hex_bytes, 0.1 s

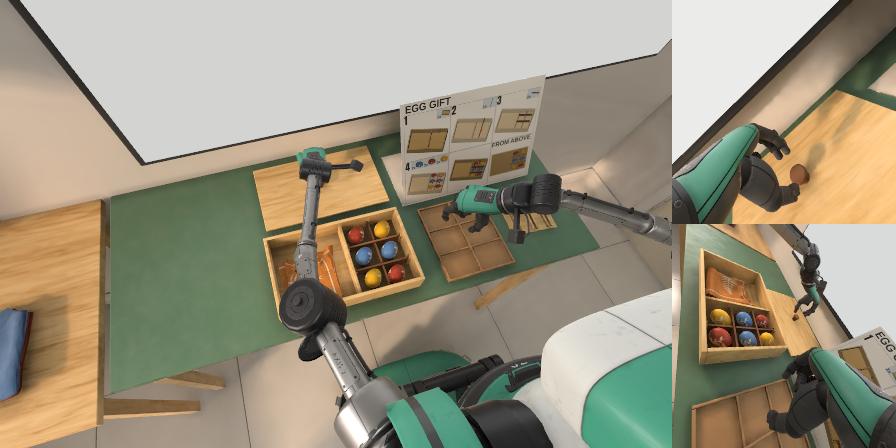R 314 767 400, 0 100 0, -88 0 47, 32, tips 15 14 124, 15 80 126, 6 43 74, -10 40 66, -21 39 59. L -43 839 596, -2 100 9, 13 9 -99, 42, tips 15 -18 124, 24 -75 125, 7 -75 125, -10 -40 66, -21 -39 60. Base. Camera 909, 1 89 46, 100 -1 0

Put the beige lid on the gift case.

800800800800800800A8080080080080080080080080080080080080080080080081B8118858008008008FE800800800800800800800800800800800800800800800800800800
